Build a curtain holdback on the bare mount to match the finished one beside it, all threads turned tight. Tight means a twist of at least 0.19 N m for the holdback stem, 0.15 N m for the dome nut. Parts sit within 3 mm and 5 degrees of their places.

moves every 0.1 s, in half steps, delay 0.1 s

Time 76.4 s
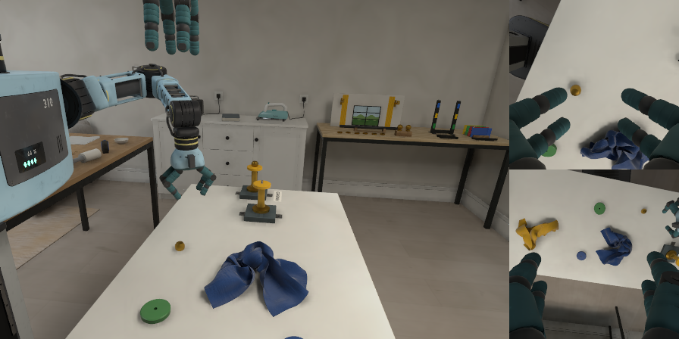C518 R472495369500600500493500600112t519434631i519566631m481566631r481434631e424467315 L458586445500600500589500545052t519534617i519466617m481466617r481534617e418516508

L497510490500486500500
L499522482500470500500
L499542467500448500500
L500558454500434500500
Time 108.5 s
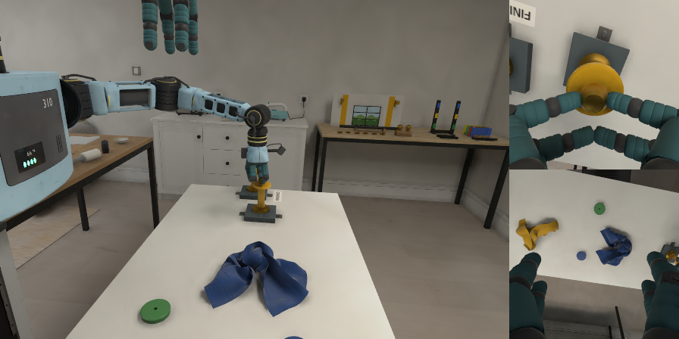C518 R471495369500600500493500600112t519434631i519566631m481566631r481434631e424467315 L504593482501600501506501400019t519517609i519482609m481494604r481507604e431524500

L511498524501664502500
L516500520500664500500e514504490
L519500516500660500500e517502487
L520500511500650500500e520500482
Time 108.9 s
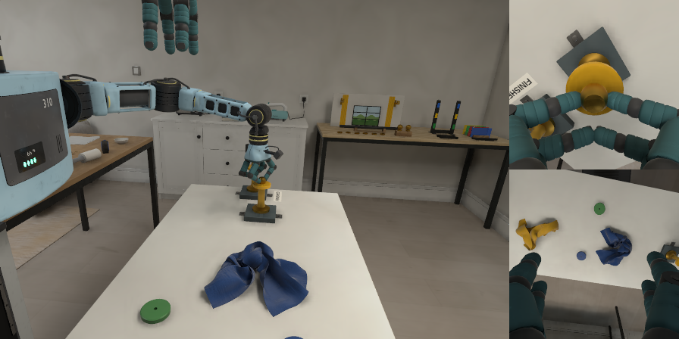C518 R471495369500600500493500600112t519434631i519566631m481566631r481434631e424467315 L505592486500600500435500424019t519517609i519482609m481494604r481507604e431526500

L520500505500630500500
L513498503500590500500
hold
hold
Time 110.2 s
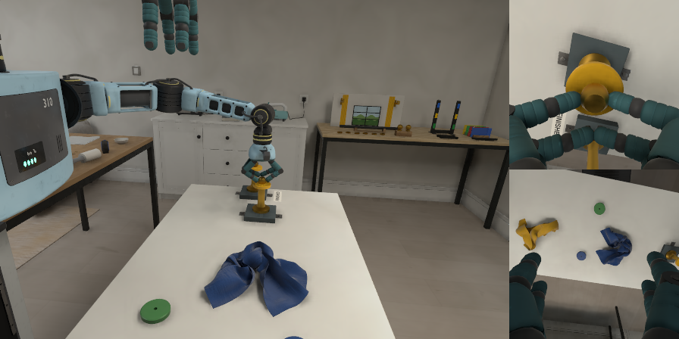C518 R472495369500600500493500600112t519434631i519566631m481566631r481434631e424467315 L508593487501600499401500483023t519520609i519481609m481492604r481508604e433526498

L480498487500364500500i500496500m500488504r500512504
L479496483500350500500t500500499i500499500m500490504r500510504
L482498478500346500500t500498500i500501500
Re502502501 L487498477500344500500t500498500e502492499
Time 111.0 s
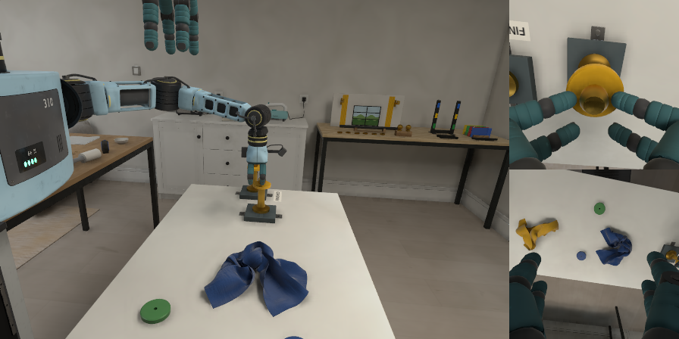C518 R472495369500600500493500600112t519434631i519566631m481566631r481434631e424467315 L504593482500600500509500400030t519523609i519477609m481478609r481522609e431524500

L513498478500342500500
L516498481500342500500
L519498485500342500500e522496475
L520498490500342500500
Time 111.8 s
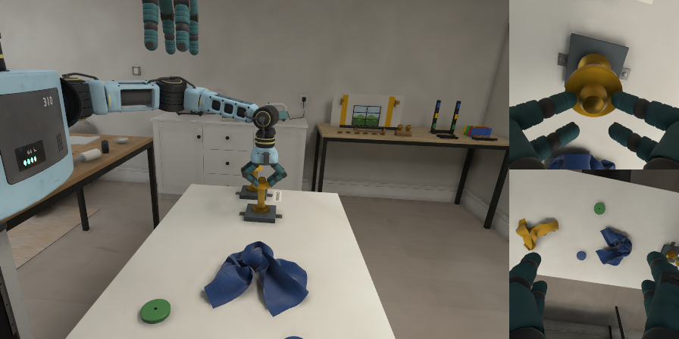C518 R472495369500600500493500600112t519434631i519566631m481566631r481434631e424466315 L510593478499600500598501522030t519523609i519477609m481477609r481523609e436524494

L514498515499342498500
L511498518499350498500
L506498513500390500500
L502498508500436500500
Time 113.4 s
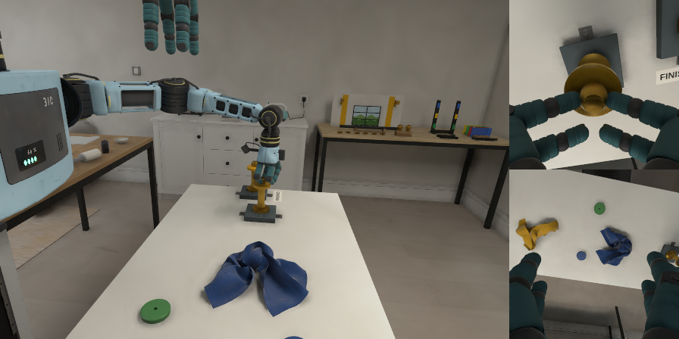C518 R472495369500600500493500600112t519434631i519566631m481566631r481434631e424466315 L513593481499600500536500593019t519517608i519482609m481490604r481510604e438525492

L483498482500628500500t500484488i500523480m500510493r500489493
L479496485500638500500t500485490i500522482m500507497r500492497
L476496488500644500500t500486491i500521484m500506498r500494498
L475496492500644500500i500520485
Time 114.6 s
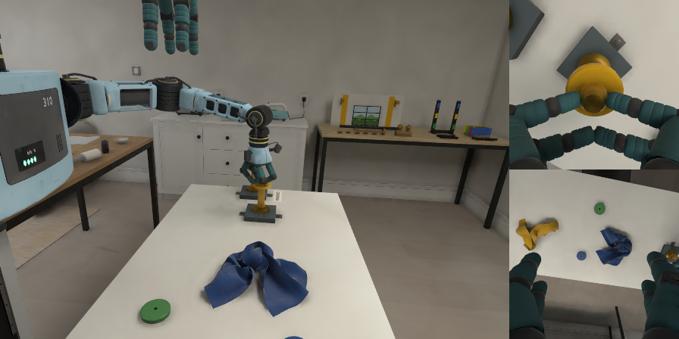C518 R472495369500600500493500600112t519434631i519566631m481566631r481434631e424466315 L505593480500600501551501414019t519517609i519482609m481494604r481507604e432525499

L495498514500586500500r500499500e495502504
Lt500491495i500514491m500501499r500498499e500502500
hold
hold
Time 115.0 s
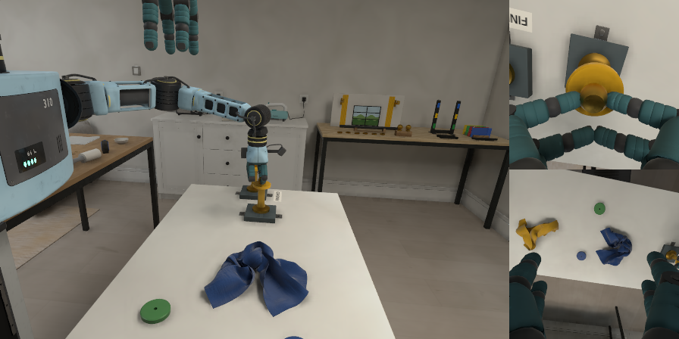C518 R472495369500600500493500600112t519434631i519566631m481566631r481434631e424467315 L504593482500600501508501400019t519517609i519482609m481493604r481507604e430524500

L498498501500502500500
hold
hold
L499498502500514500500t500490494i500516490m500503498r500497498
L499498504500530500500t500485489i500522482m500509492r500491492
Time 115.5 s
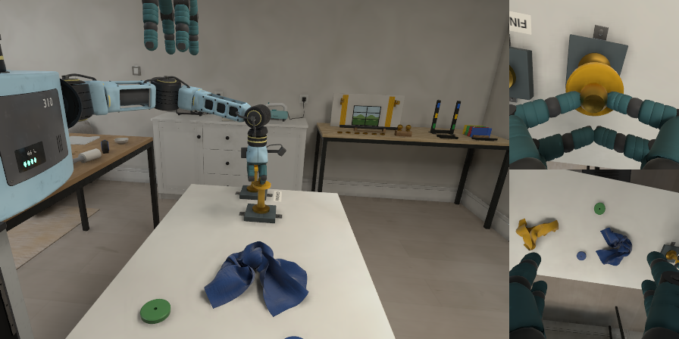C518 R472495369500600500493500600112t519434631i519566631m481566631r481434631e424467315 L504593482500600501506501400019t519517609i519482609m481493604r481506604e430524500

L500498506500544500500t500483487i500524479m500511490r500489490
L500498508500548500500
L500498508500548500500m500510492
L500498508500544500500
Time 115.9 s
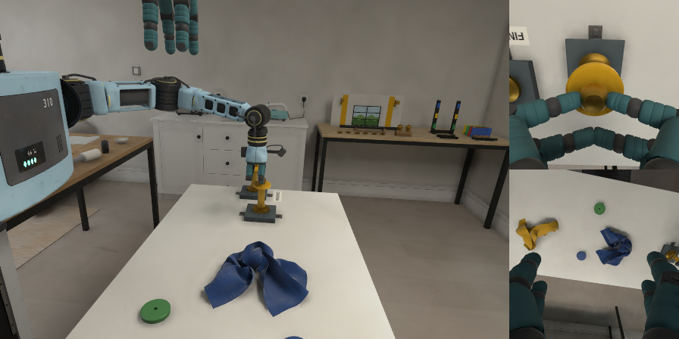C518 R472495369500600500493500600112t519434631i519566631m481566631r481434631e424467315 L504593483500600501487501401018t519517609i519483609m481495602r481505603e430524501

L500498506500538500500
L502498506500534500500
L501498504500530500500
L501498504500530500500
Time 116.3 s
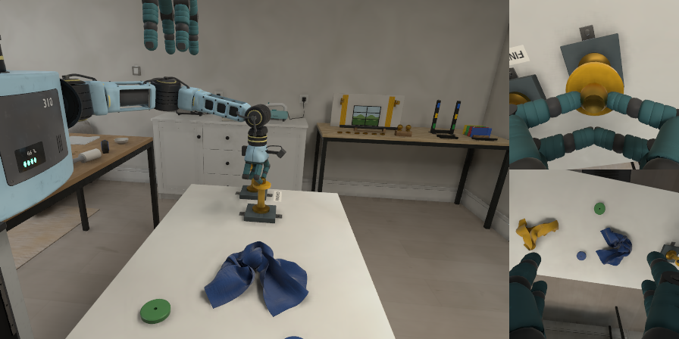C518 R472495369500600500493500600112t519434631i519566631m481566631r481434631e424467315 L504593484500600501468501405018t519517609i519483609m481495603r481505603e430525501

L501498504500530500500
L501498504500528500500
L501498504498524501500
L501498502498518501500
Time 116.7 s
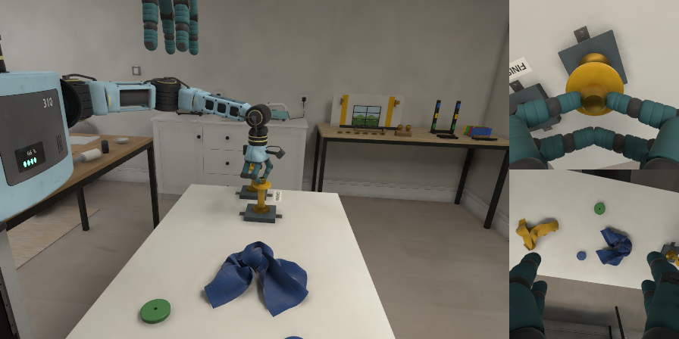C518 R472495369500600500493500600112t519434631i519566631m481566631r481434631e424467315 L505593485500600501453501412018t519517609i519483609m481495603r481505603e430525501

L501498502500514500500
L500498500500510500500
L500498500500510500500
L501498502500510500500
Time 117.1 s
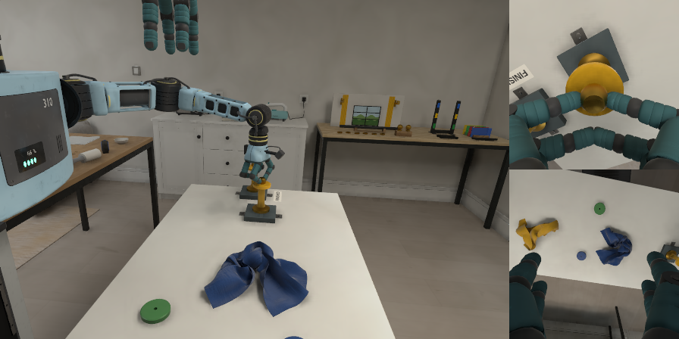C518 R472495369500600500493500600112t519434631i519566631m481566631r481434631e424467315 L505593485500600500444500417018t519517609i519483609m481495603r481505603e430525500

L501498502500510500500
L501498502500510500500
L500498500500510500500
L498498501500510500500
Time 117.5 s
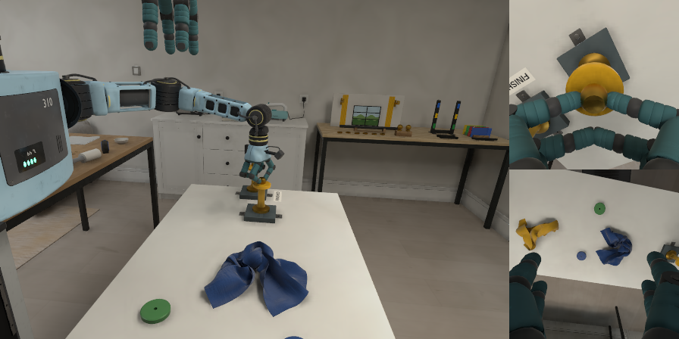C518 R472495369500600500493500600112t519434631i519566631m481566631r481434631e424467315 L505593485500600501441501419018t519517609i519483609m481495603r481505603e431525500

L499498502498510501500
L501498502498510501500
L498498499500498500500
hold
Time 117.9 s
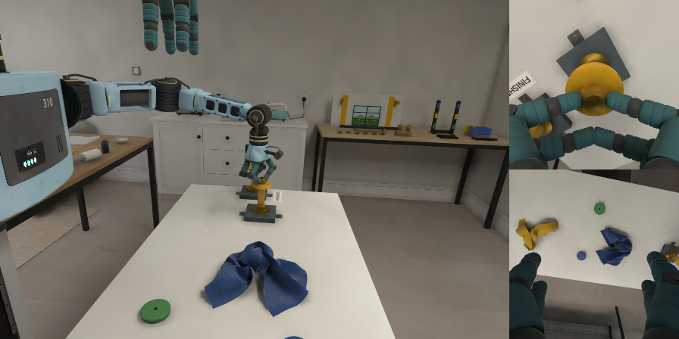C518 R472495369500600500493500600112t519434631i519566631m481566631r481434631e424467315 L505593486500600500436500423018t519517609i519483609m481495603r481505603e431525500

hold
hold
hold
Lt500488491i500518486m500507494r500493494
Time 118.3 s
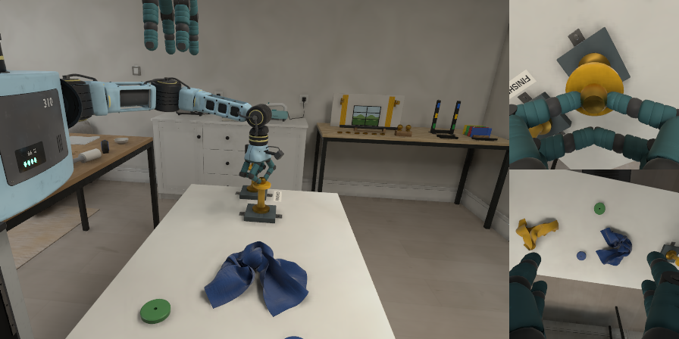C518 R472495369500600500493500600112t519434631i519566631m481566631r481434631e424467315 L505593486500600501438501421018t519517609i519483609m481495603r481505603e431525500

L498496501t500496498i500506497m500502499r500498499
L498494501t500501500i500499500m500499500r500501500
L498490499t500503500i500497500m500497500r500503500
L498474499t500505499i500495499m500494500r500506500
L496454499t500515507i500483508m500481509r500519509
L489422497i500488506m500480510r500520510
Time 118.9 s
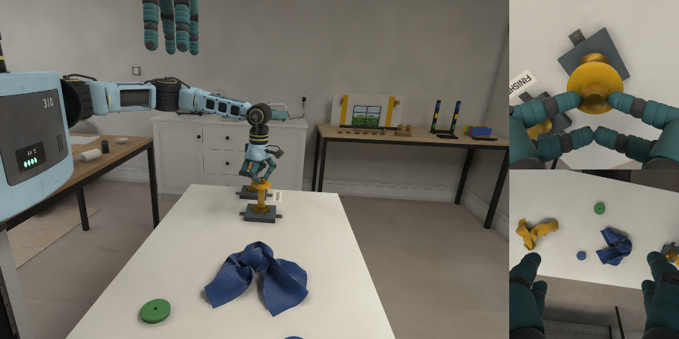C518 R472495369500600500493500600112t519434631i519566631m481566631r481434631e424467315 L505592486500600501438501421024t519520609i519480610m481492603r481508603e430525501

L479398493t500506503i500494503m500484508r500516508
L459392486t500499499
L441402481i500501499m500495502r500505502
L435424481
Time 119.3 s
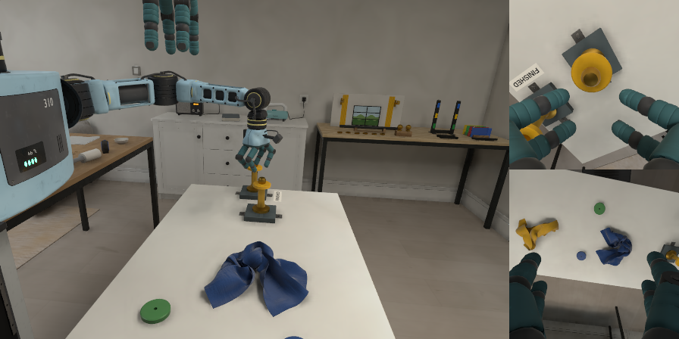C518 R472495369500600500493500600112t519434631i519566631m481566631r481434631e424467315 L504580485501600500438501421046t519531615i519469615m481473613r481527613e428520503

L441448483
L461470488
hold
hold
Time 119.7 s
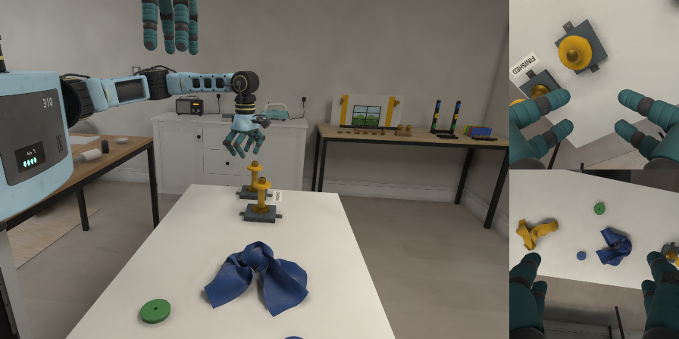C518 R471495369500600500493500600112t519434631i519566631m481566631r481434631e424467315 L494568483501600501438501422044t519530614i519470614m481470614r481530614e421518507

L495496497
hold
hold
hold
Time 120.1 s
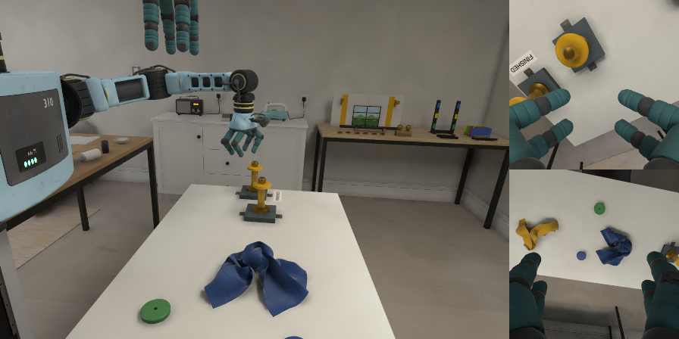C518 R472495369500600500493500600112t519434631i519566631m481566631r481434631e424467315 L493568482500600500438501422044t519530614i519470614m481470614r481530614e421517507

hold
hold
hold
hold
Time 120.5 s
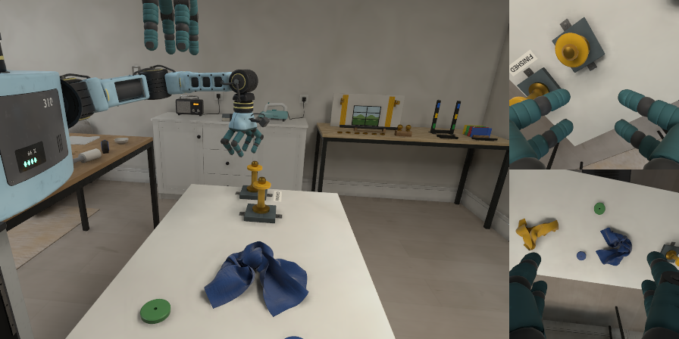C518 R472495369500600500493500600112t519434631i519566631m481566631r481434631e424467315 L493568482500600500438500422044t519530614i519470614m481470614r481530614e421517507

hold
hold
hold
hold
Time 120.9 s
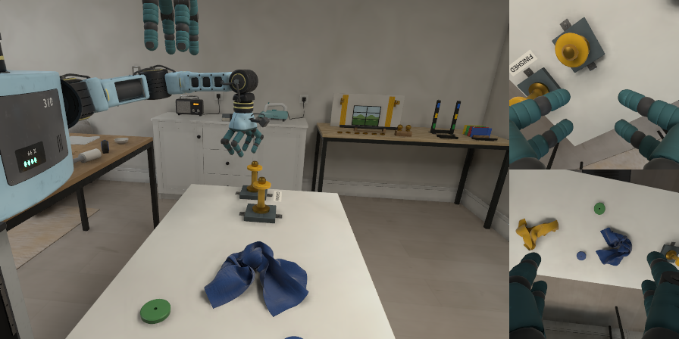C518 R472495369500600500493500600112t519434631i519566631m481566631r481434631e424467315 L493568482500600500438500422044t519530614i519470614m481470614r481530614e421517507

done
